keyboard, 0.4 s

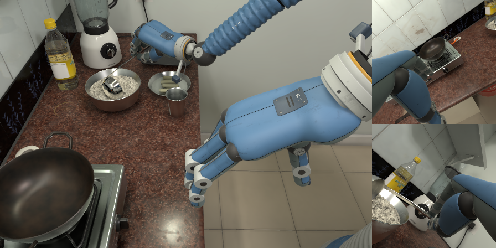R -183 625 1066, -51 69 51, -64 -70 32, 0, tips 27 60 197, 37 84 200, 7 83 198, -22 87 192. L 116 436 331, 0 100 0, 100 0 -1, 154, tips 27 17 196, 37 -167 198, 7 -168 200, -22 -169 194. Camera 749, 0 69 73, 100 -1 0

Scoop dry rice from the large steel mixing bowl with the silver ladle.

R> d11 r38 w8 i12 q3 j1
